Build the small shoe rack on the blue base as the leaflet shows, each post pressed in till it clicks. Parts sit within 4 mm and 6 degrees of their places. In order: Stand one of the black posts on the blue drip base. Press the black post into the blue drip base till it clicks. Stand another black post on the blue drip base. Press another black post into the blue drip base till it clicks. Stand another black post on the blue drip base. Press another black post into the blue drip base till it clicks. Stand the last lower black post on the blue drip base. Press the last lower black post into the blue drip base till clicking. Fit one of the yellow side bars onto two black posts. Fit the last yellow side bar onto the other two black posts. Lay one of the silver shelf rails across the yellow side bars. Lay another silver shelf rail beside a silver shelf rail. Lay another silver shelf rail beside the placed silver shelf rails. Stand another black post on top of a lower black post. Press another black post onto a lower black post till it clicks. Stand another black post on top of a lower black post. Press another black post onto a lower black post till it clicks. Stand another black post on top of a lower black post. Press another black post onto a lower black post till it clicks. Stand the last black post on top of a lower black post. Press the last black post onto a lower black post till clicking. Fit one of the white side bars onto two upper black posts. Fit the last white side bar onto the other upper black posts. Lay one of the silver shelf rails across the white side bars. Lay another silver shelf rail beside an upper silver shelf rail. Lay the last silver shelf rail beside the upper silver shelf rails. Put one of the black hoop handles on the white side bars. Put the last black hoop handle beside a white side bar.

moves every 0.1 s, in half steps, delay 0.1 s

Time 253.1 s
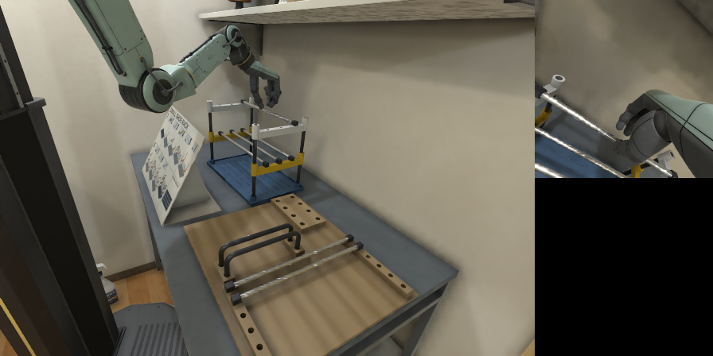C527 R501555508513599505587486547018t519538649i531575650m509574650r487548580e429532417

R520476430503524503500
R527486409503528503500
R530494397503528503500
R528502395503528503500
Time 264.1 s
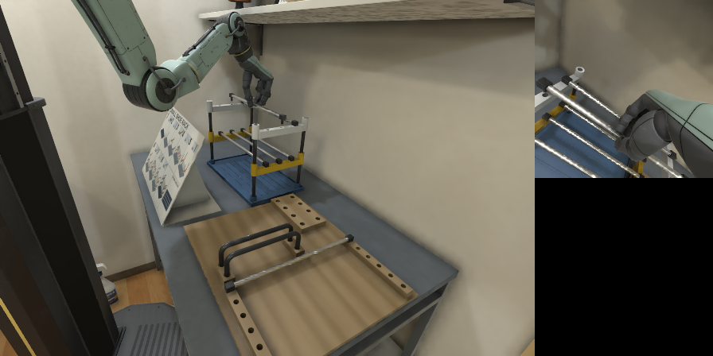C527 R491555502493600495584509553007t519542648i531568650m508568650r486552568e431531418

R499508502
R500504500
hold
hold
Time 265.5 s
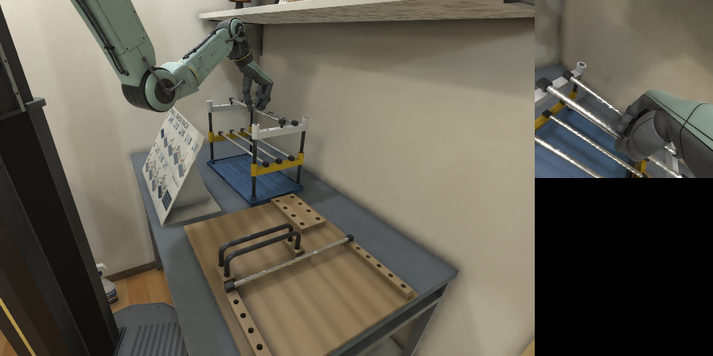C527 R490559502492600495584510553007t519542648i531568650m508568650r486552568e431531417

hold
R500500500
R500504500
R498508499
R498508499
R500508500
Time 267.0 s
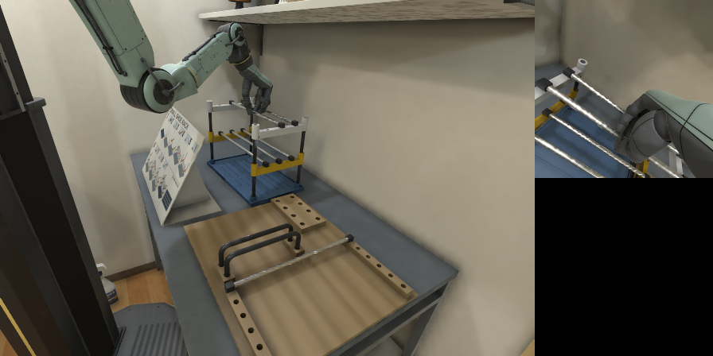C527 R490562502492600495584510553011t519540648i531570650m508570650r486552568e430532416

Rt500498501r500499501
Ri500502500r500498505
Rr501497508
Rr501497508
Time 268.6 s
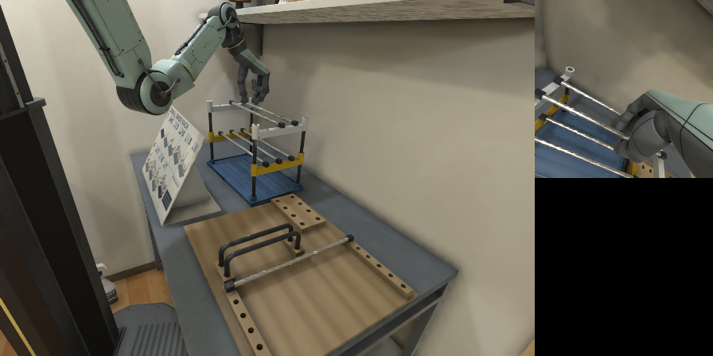C527 R487549493491600500592508539018t519537649i531575650m508574650r487549579e428533413

R537494400503532503500
R541504402503530503500
R545510402500530504500
R545516402500528504500
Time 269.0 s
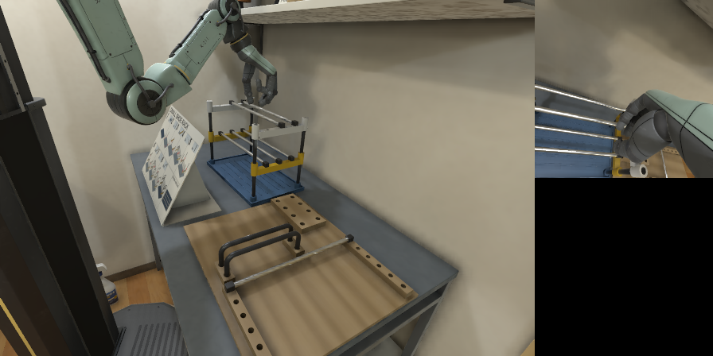C527 R494546472489599506598510516018t519537649i531575650m508574650r487549579e427536404

R544520404501528503500
R546524404499528502500
R545528406499528502500
R544530408499526502500
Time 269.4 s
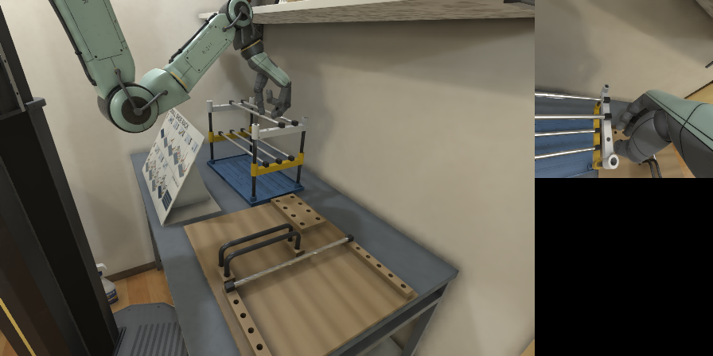C527 R505551448488599510599513493018t519537649i531575650m508574650r487549579e425537394

R543534407499526502500
R543536407500526504500
R540538408500526504500
R540540408499526502500
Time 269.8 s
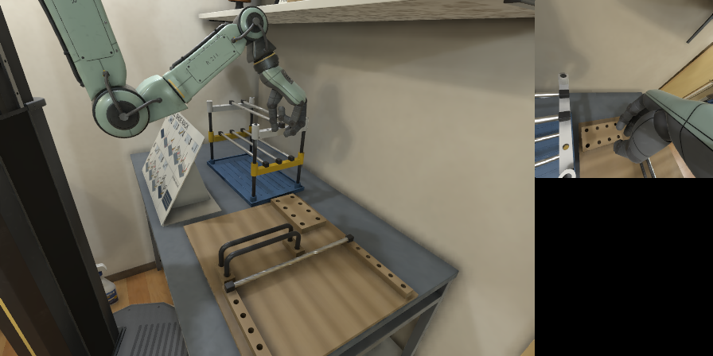C527 R515558428487598514595517474018t519537649i531575650m508574650r487549579e424538390

R537544409499526502500
R535546410498524504500
R534548412497524503500
R532550411497526503500
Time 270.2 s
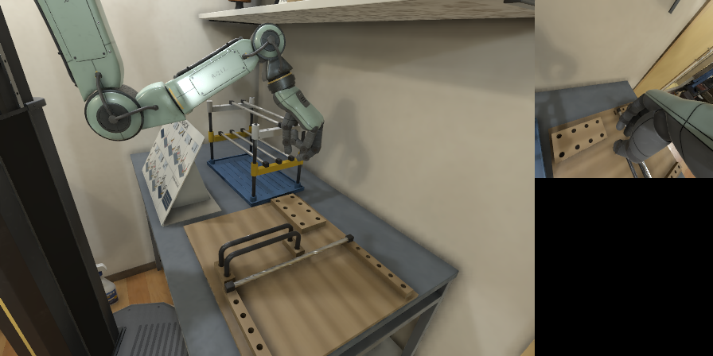C527 R522567411486598517589519459018t519537649i531575650m508574650r487549579e424538387

R529554412499524502500
R527556413499524502500
R522560414498524504500
R519564417498524504500
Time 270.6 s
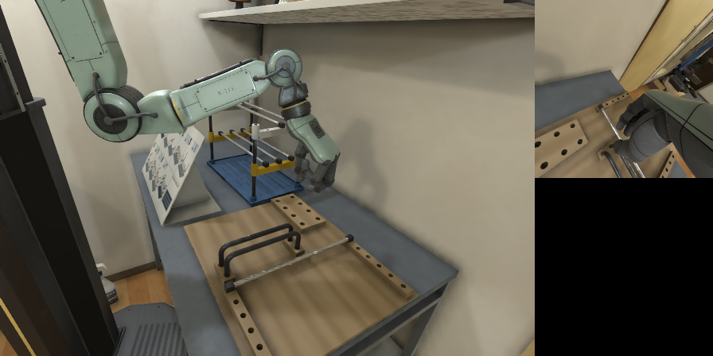C527 R528578392487597519579522443018t519537649i531575650m508574650r487549579e426538385

R513570421497526503500
R500576430497528503500
R487584444498528506500
R476582465498526506500
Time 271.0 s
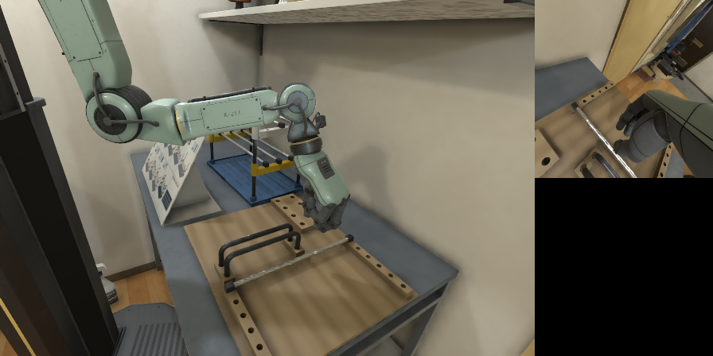C527 R531593375487597521566524429018t519537649i531575650m508574650r487549579e429537383

R467572495497526503500
R468558512497522503500
R481540514498516504500
R492524509499508502500
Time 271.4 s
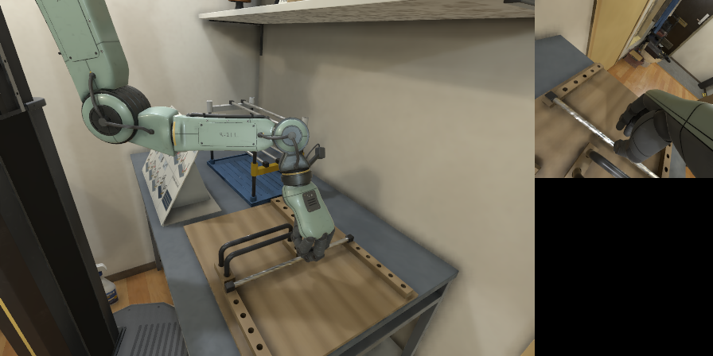C527 R525609372488597522550526417018t519537649i531575650m508574650r487549579e427538383

R498510504
hold
hold
hold
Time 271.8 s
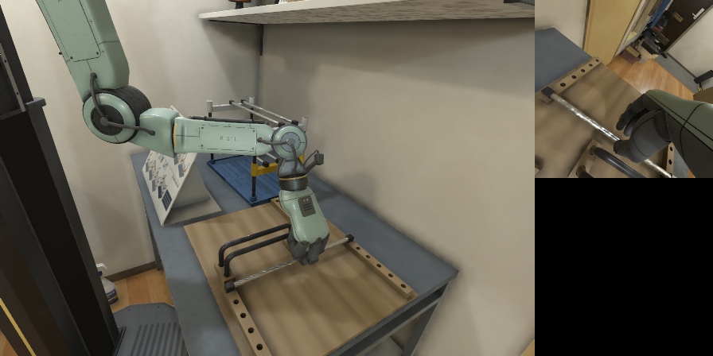C527 R524612373488597523547526415018t519537649i531575650m508574650r487549579e427538383

R500508500
R500518500
R500520500
R500518500500502500500
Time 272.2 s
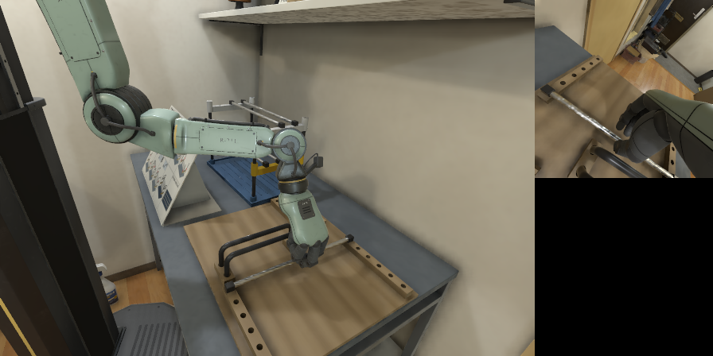C527 R523615373488597523547526416018t519537649i531575650m508574650r487549579e427538383

R500518500
R500520500500500500500
R500518500
R498516499
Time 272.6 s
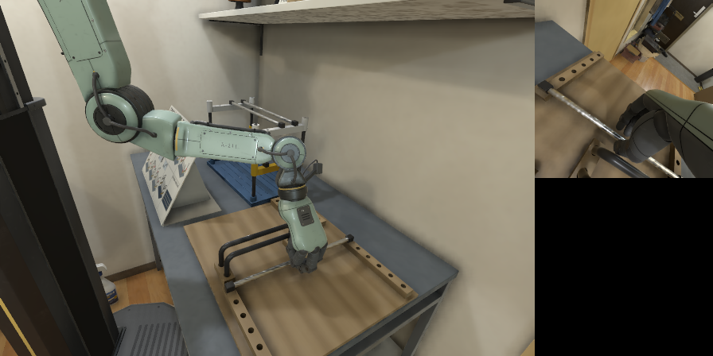C527 R523619373487597523546526415018t519537649i531575650m508574650r487549579e428538383

R501510498
hold
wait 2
Rt501505500i500496500m500496500
Rt501506500i500494500m500494500
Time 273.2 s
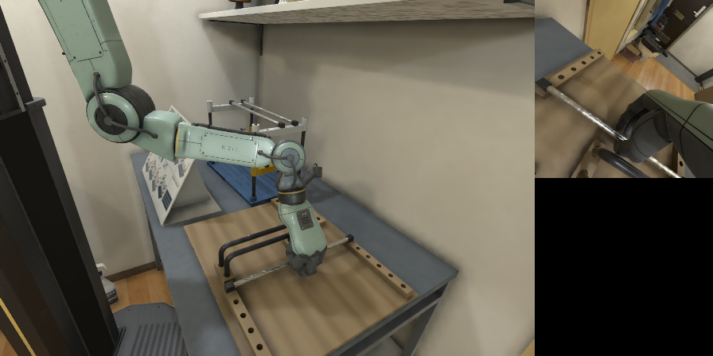C527 R524621373488597523546526415018t519537649i531575650m508574650r487549579e429537383

Rt500506500i500494500
Rt500501500i500494500m500494500
Rt500500499i500494499m500499499
Rt501508498i499497499m500496498
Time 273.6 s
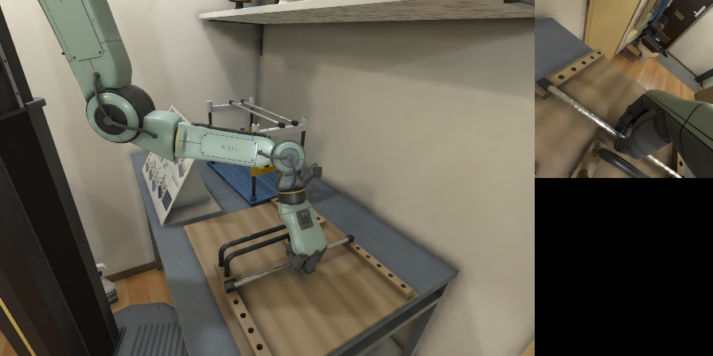C527 R523621373488597523546526415009t519541650i531569651m508569651r487549579e429537383

Rt502517495i499496498m499495497r500500497
Rt502522493i498494497m499493496
R499498502r500500496
R500492500t502519494i499492497m500492496r500500497
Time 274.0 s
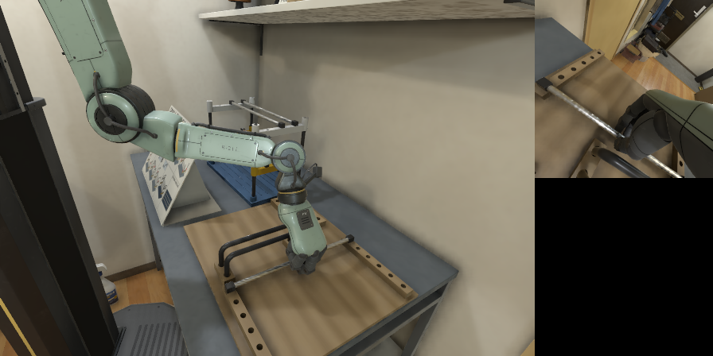C527 R523621373488597523546526415007t519542649i531568650m508568650r487549577e429537383

R500488500i499491497r500500497
R500488500r500500497
R500488500r500501497
R500488500
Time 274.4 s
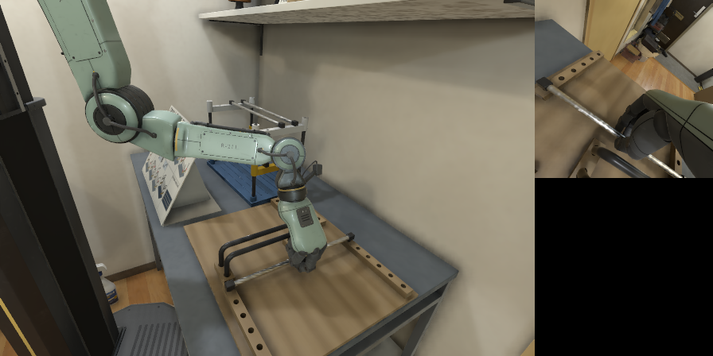C527 R523618373488597523546526415007t520543649i531568650m509569650r487549573e428538383

R500488500t502517494m499491496r500501497
R500486500
R500482500r500501497
R500476500
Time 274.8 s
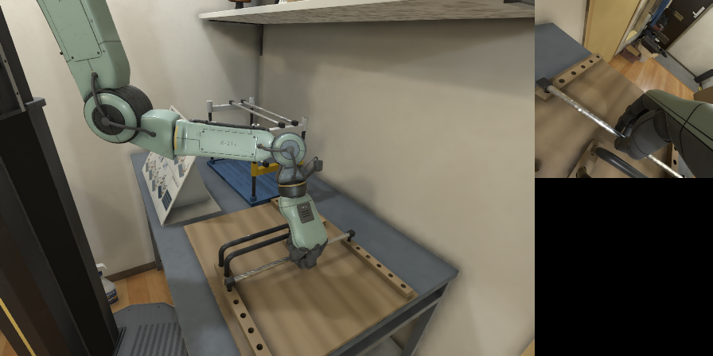C527 R523616373488597523546526415007t520543649i531568650m509569650r487550570e428538383

R500470500
R500466500
R500474500
hold
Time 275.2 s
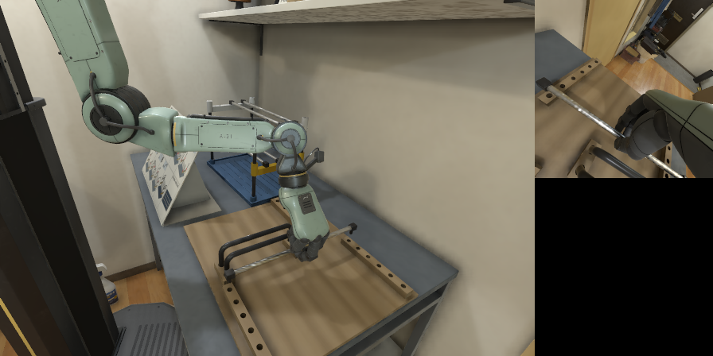C527 R523609373488597523546526415007t520543649i531568650m509569650r487551568e427538383

R500498500
hold
hold
R499492502499496497500
R498480504499490493500
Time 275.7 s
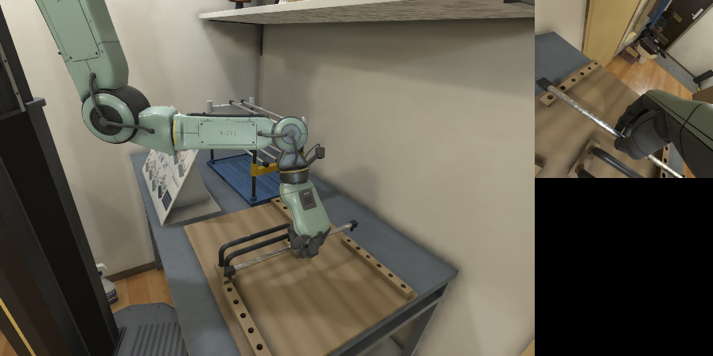C527 R523608373488597523547526415007t520543649i531568650m509569650r487551568e427538383

R498466510500482489500
R499452517501478487500
R498440530500474485500
R499430541501470483500
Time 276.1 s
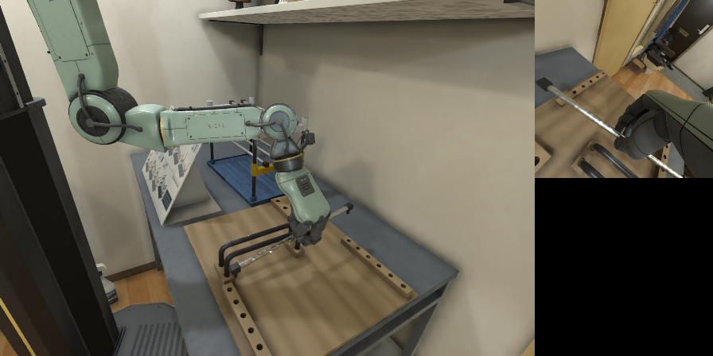C527 R523597377494598521563520425007t520543649i531568650m509569650r487551568e418539383

R497426553500468485500
R493422560498468488500
R491424566500466491500
R489426570500466491500
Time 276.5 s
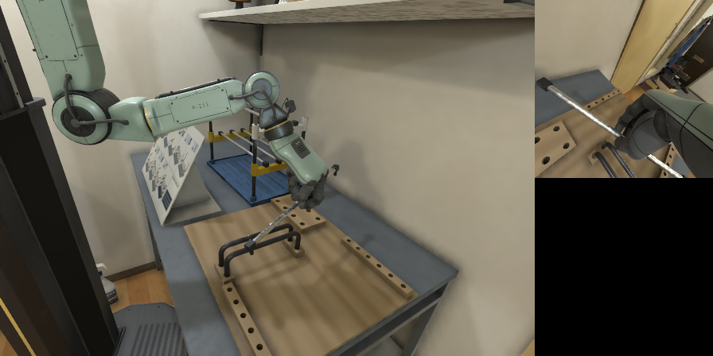C527 R523583388499598519579512440007t520543649i531568650m509569650r487551568e413539383

R487430575501468494500
R485432579500470496500
R483436580499470497500
R480440581498470499500
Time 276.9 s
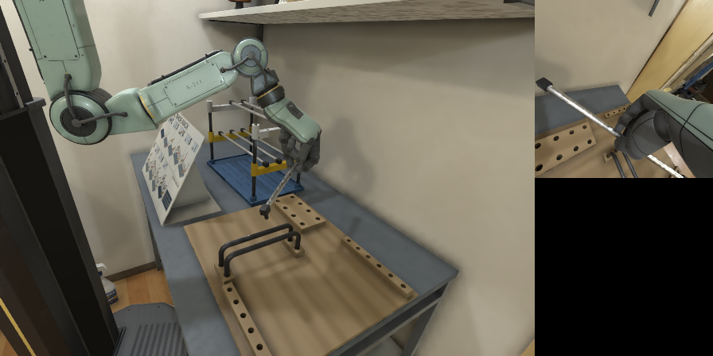C527 R519567404500599517591507460007t520543649i531568650m509569650r487551568e411539383

R478444584497472501500
R478446586497472501500
R474450589499472502500
R472454590498472504500
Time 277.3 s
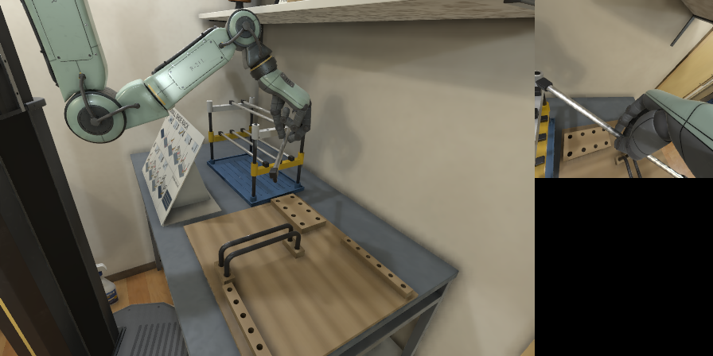C527 R513554425497599514598506483007t520543649i531568650m509569650r487551568e417539386

R469458591496472505500
R469462591496472505500
R466468594496472505500
R461472594496474505500
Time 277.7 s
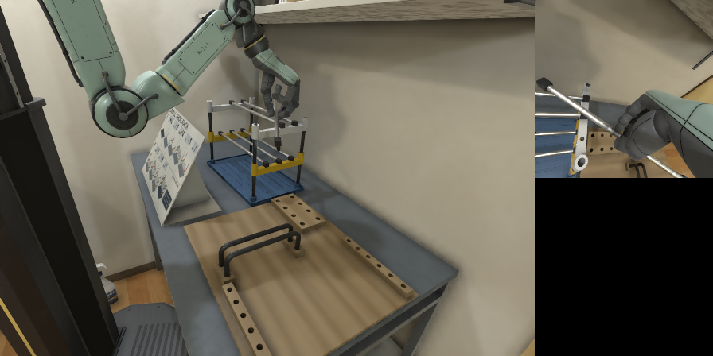C527 R507546442493599509600507501007t520543649i531568650m509569650r487551568e423538391

R458478595497474507500
R457484595497474507500
R455490594495474507500i498490497m499492497r500501499
R453498593495476507500
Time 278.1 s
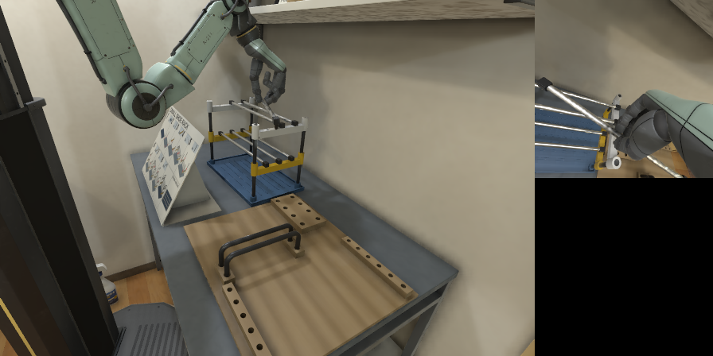C527 R497542462488599503597511521007t520543649i531568650m509569650r487551568e428536401

R451506592494476508500
R447514591494476508500
R450524585494474508500
R453532578494476508500
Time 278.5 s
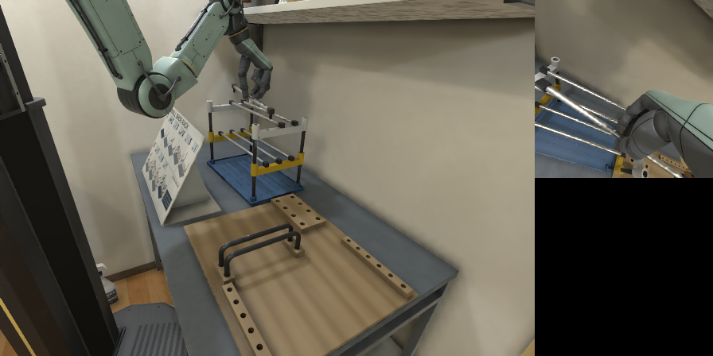C527 R486544482483598495591518538007t519543649i531568650m508569650r486552567e431533411

R465538561495478507500
R479540543496482505500
R491534525498488504500
R500524509501494503500
